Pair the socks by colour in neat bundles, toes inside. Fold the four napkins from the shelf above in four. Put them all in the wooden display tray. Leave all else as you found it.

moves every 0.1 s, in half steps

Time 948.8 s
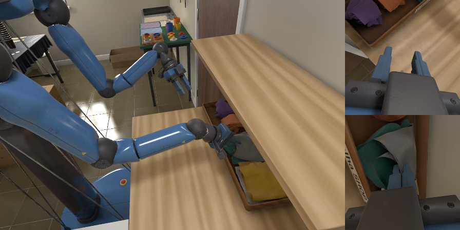C541 R554655379576561522559421517006e432616343 L505629441548575454430500428039e408620447

R490516497501500496500
R496512497501500496510
R500506500500500498508
R504498501500500500516
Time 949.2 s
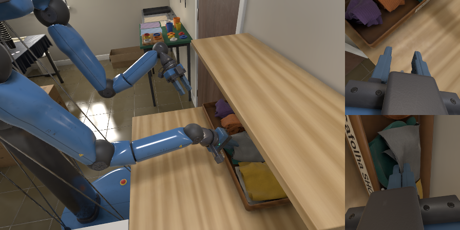C541 R553658378578559522557419516006e430617342 L505629440548575454430500428039e408620447

R506492501
R504492501500500500515
R504492503
R504494503
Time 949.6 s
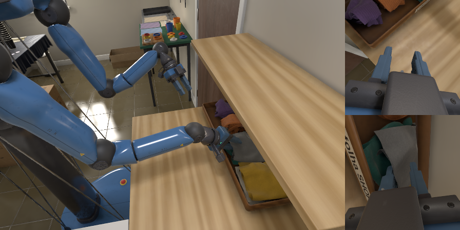C541 R554657378578559522557419516028e431617342 L505629441548575454430500428039e408620447

R502496500
hold
hold
hold
